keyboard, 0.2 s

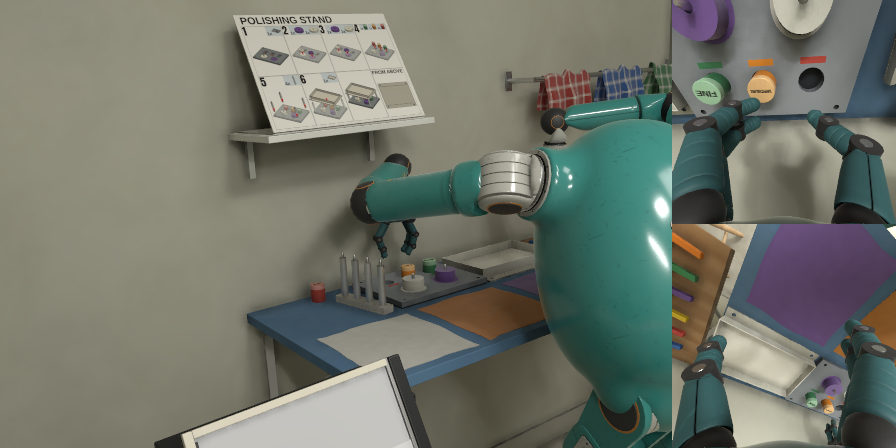R 561 377 1726, 0 100 -1, -39 -1 -92, 126, tips 0 -75 146, 12 74 147, -12 74 147. L 129 461 1733, -6 99 13, -89 0 -45, 52, tips 0 35 145, 12 -34 147, -12 -34 147. Base. Camera 558, -2 21 98, 100 7 0

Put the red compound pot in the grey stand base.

L> a27 r4 s5 q1
